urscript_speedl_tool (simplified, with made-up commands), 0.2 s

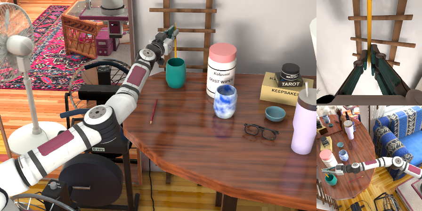R 45 793 1540, 46 -1 89, -89 1 46, 6. Camera 1058, -1 61 80, 100 2 0

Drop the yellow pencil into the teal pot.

speedl(in_tool([0.072, -0.002, 0.011, 0.00, 0.00, 0.00]), a=5)
rq_move(255)
